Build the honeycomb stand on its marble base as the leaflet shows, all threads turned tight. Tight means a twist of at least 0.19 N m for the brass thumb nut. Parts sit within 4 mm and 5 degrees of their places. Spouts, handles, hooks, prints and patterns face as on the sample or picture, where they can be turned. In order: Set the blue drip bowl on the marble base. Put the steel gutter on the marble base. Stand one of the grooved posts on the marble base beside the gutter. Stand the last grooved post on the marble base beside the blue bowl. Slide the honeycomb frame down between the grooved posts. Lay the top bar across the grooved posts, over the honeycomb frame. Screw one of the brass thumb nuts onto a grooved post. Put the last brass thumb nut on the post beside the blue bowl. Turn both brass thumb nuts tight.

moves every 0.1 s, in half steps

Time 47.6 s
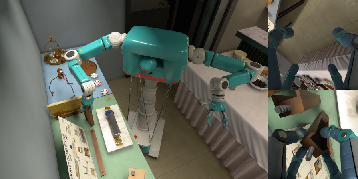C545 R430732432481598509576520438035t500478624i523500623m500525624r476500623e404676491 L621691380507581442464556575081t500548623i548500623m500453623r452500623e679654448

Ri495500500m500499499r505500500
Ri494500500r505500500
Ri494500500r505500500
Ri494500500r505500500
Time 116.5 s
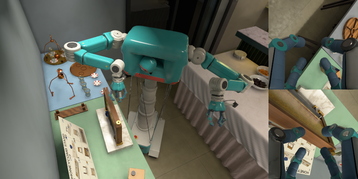C545 R484702427501597475537476410040t500474623i527500623m500527623r473500623e416646467 L619691380507582443550448431040t500527623i526500623m500474623r474500623e674675444

L451502486508490513500e470496455
L435504482510492514500e463480445
L419504476511490515500e451482434
L409504473515488517500e435492428
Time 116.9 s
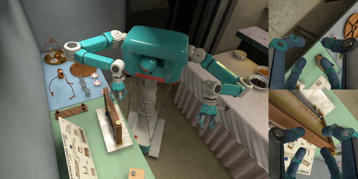C545 R484702427501597475537476410040t500474623i527500623m500527623r473500623e416646467 L604693376501587451560460431040t500527623i527500623m500474623r474500623e666673432

L405504473515486520500e430498432
L406504474515486520500e433494442
L418506477514488519500e435498453
L433502480510490514500e448504466
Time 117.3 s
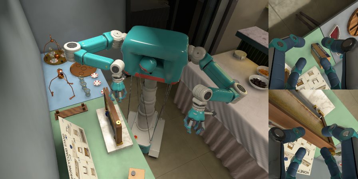C545 R484702427501597475537476410040t500474623i527500623m500527623r473500623e416646467 L585695370493592460571477434040t500527623i527500623m500474623r474500623e651672419

L450502487508494510500e456512476
L467498492504496508500e473506486
L483498496e487504494
hold
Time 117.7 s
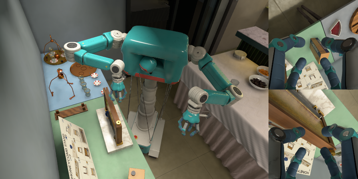C545 R484702427501597475537477410040t500474623i527500623m500527623r473500623e416646467 L578695368490592463574482435040t500527623i527500623m500474623r474500623e645673415

L501498503
hold
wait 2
B497500495
B488500482
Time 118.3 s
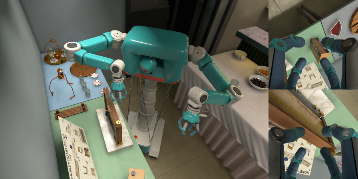C545 R484702427501597475537477410040t500474623i527500623m500527623r473500623e416646467 L578695368490592463574482435040t500527623i527500623m500474623r474500623e645673416

B476501464
R501494510 L501492510 B466500449
L499492509 B462499441
R501498503 B463498437
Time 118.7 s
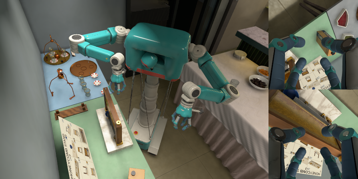C545 R481701447499597475527476407040t500474623i527500623m500527623r473500623e417646493 L568695378486592464567482428040t500527623i527500623m500474623r474500623e639673417

L497500496 B470497439
B480496450
B491495465
B498495471
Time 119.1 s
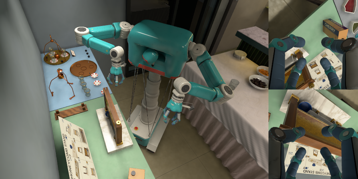C545 R477701463496597475517476404040t500474623i527500623m500527623r473500623e419646516 L556695385482592465558482421040t500527623i527500623m500474623r474500623e631673416

L499500497 B501494471
B501494462
R501496503 B501492453
L499498502 B501490444
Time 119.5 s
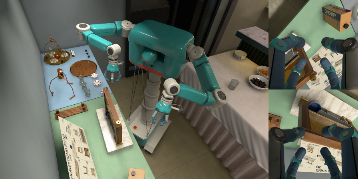C545 R470702470493597476505476403040t500474623i527500623m500527623r473500623e419646530 L539695383478592468548482414040t500527623i527500623m500474623r474500623e617673406

B501489437
L498498500 B501487432
R500498502 B502484433
B501482437
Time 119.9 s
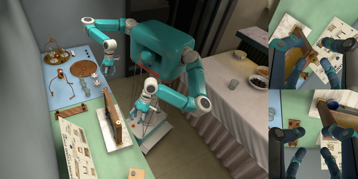C545 R460702487488597478484476404040t500474623i527500623m500527623r473500623e422646556 L509695387472592473529482406040t500527623i527500623m500474623r474500623e590673392

B500479447
B500477455
B499475465
B498473482
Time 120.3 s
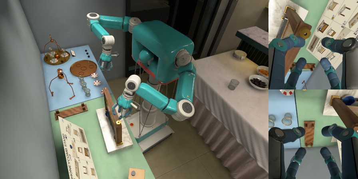C545 R454702499485597480470476408040t500474623i527500623m500527623r473500623e428646573 L488695393468592478515482403040t500527623i527500623m500473623r474500623e569673385

R502498498 L504498500 B497472491
hold
R504496502
L502498500
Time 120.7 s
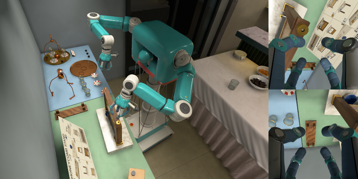C545 R453702499485597480469476408040t500474623i527500623m500527623r473500623e428646574 L486695393468592478513482403040t500527623i527500623m500474623r474500623e567673385

hold
hold
hold
hold
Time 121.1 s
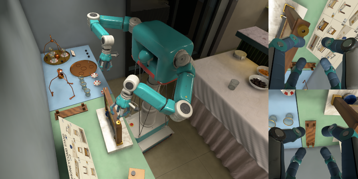C545 R453702499485597480469477408040t500474623i527500623m500527623r473500623e428646574 L486695393468592478514482403040t500527623i527500623m500474623r474500623e567673385

hold
B500500500 E506499
E528497
E561494
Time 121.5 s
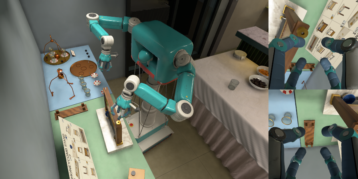C545 R453702497485597480470477408040t500474623i527500623m500527623r473500623e427646572 L486695392468592478514482403040t500527623i527500623m500473623r474500623e567673384

R502498506 L498496504 E593491
E613489
R502496502 E616488
L500500498 E601490
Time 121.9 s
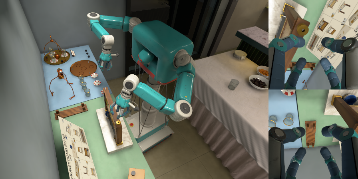C545 R454702499485597480469476408040t500474623i527500623m500527623r473500623e428646574 L486695393468592478514482403040t500527623i527500623m500473623r474500623e567673385

L503500499 E569493
R502496501
R504496500 L506496501
hold
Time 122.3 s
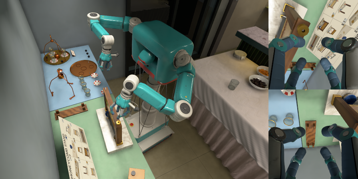C545 R454702499485597480469476408040t500474623i527500623m500527623r473500623e428646574 L486695393468592478513482403040t500527623i527500623m500473623r474500623e567673385

hold
hold
R502498501
hold
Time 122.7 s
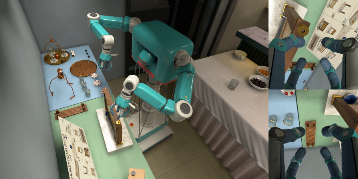C545 R454702499485597480469476408040t500474623i527500623m500527623r473500623e428646574 L486695393468592478513482403040t500527623i527500623m500473623r474500623e567673385

R502508501499500502500
R503522502498498503500
R504542505495498504500
R506558506492496504500
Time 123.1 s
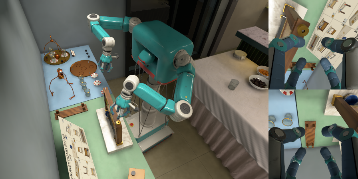C545 R454707499483596479470474408040t500474623i527500623m500527623r473500623e428650574 L486695393468592478513482403040t500527623i527500623m500473623r474500623e567673385

R507576507490494508500
R508590510491494511500
R508598510489494509500
R508600510489494509500
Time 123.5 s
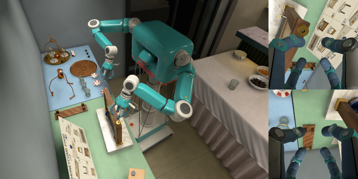C545 R455726501479593471476466409040t500474623i527500623m500527623r473500623e429663577 L486695393468592478513482403040t500527623i527500623m500473623r474500623e567673385

R508598510489496509500e514572514
R509598508488496511500e517570514
R509598508488494511500
R508598510489494509500
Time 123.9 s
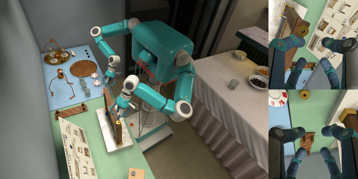C545 R456748502473589463482457411040t500474623i527500623m500527623r473500623e432679580 L486695393468592478513482403040t500527623i527500623m500473623r474500623e567673385

R506588509489494509500
R504574508492494509500
R506556506494496506500e519538508
R503538502495498504500e512524503
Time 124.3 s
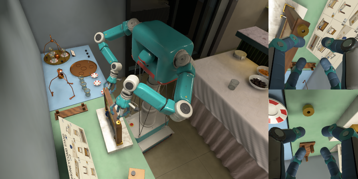C545 R457764504470585456488451414040t500474623i527500623m500527623r473500623e438691583 L486695393468592478513482403040t500527623i527500623m500473623r474500623e567673385

R502520501
hold
hold
hold
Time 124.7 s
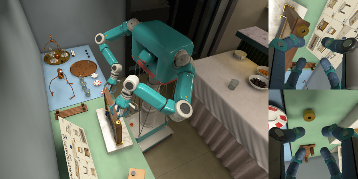C545 R457767504469584455488450414040t500474623i527500623m500527623r473500623e439692584 L486695393468592478513482403040t500527623i527500623m500473623r474500623e567673385

hold
hold
R500496500
hold
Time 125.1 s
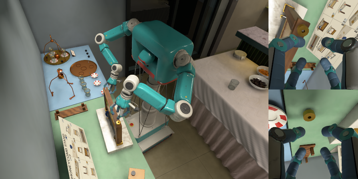C545 R457767504469584455488450414040t500474623i527500623m500527623r473500623e439692583 L486695393468592478513482403040t500527623i527500623m500473623r474500623e567673385

hold
R500500500504500498500 L500502500503500495500
R498504499508500496500 L501510498507500490500
R498508496513500492500 L499520497511500483500e487492501
